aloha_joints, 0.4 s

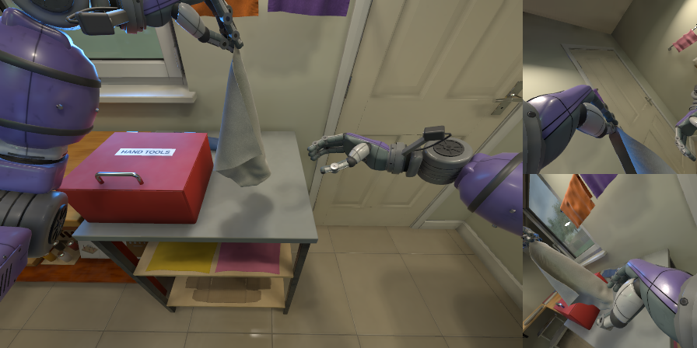R joints 80 65 -66 99 146 -33 3, 520 -132 1067, -19 93 -31, 98 20 1, 56, tips 15 12 124, 21 82 125, 4 83 125, -12 83 121. L joints 87 29 -21 102 79 -64 -7, 567 51 1283, 40 -59 -70, -40 58 -71, 0, tips 14 -43 124, 22 -51 126, 2 -47 125, -13 -47 122. Torso joints 451. Base. Head 0 42. Camera 162 0 1343, 74 0 -67, 0 -100 0
[1.518, 0.514, -0.358, 1.778, 1.371, -1.115, -0.123, 0.00, 0.014, -0.043, 0.124, 0.022, -0.051, 0.126, 0.002, -0.047, 0.125, -0.013, -0.047, 0.122, 1.401, 1.135, -1.145, 1.723, 2.555, -0.571, 0.050, 0.58, 0.015, 0.012, 0.124, 0.021, 0.082, 0.125, 0.004, 0.083, 0.125, -0.012, 0.083, 0.121, 0.451, 0.000, 0.000, 0.000, 0.001, 0.733]

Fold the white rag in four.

[1.527, 0.505, -0.350, 1.741, 1.428, -1.130, -0.182, 0.00, 0.019, -0.074, 0.108, 0.019, -0.031, 0.116, 0.005, -0.038, 0.120, -0.013, -0.047, 0.122, 1.342, 1.103, -1.065, 1.702, 2.556, -0.600, 0.065, 0.58, 0.015, 0.011, 0.124, 0.021, 0.082, 0.125, 0.004, 0.082, 0.125, -0.012, 0.083, 0.121, 0.450, 0.000, 0.000, 0.000, 0.001, 0.733]
